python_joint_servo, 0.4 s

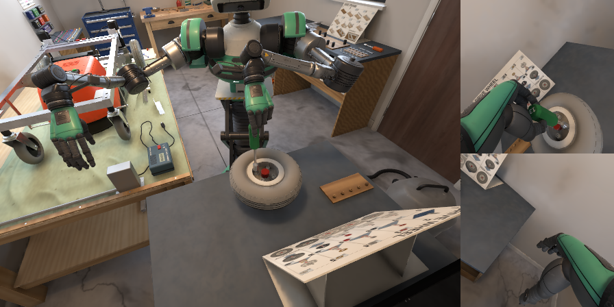R joints 64 52 -23 66 72 -87 -29, 584 -436 281, 0 0 -100, 89 46 0, 95, tips 15 -8 124, 21 102 126, 4 102 125, -12 103 122, -27 100 104. L joints 82 30 -68 114 44 -106 78, 484 49 282, 8 3 -100, -98 -17 -8, 14, tips 14 -26 124, 15 -65 125, 7 -45 62, -10 -43 56, -22 -42 51. Torso joints 320. Base. Camera 1016 50 690, -72 -11 -69, -8 99 -7
right.servo_j([1.120, 0.900, -0.398, 1.157, 1.249, -1.516, -0.507])
right.gripper.move(0.095)
right.move_thumb(0.015, -0.008, 0.124)
right.move_index(0.021, 0.102, 0.126)
right.move_middle(0.004, 0.102, 0.125)
right.move_ring(-0.012, 0.103, 0.122)
right.move_little(-0.027, 0.100, 0.104)
left.servo_j([1.438, 0.522, -1.186, 1.986, 0.774, -1.849, 1.354])
left.gripper.move(0.014)
left.move_thumb(0.014, -0.026, 0.124)
left.move_index(0.015, -0.065, 0.125)
left.move_middle(0.007, -0.045, 0.062)
left.move_ring(-0.010, -0.043, 0.056)
left.move_little(-0.022, -0.042, 0.051)
torso.move(0.320)
base.move(0.000, 0.000, 0.000)

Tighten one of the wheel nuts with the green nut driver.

right.move_thumb(0.015, -0.009, 0.124)
right.move_index(0.021, 0.102, 0.125)
right.move_little(-0.028, 0.102, 0.104)
left.servo_j([1.434, 0.523, -1.189, 1.988, 0.769, -1.845, 1.355])
left.gripper.move(0.000)
left.move_thumb(0.015, -0.040, 0.120)
left.move_index(0.017, -0.052, 0.121)
left.move_ring(-0.010, -0.043, 0.055)
left.move_little(-0.021, -0.041, 0.052)
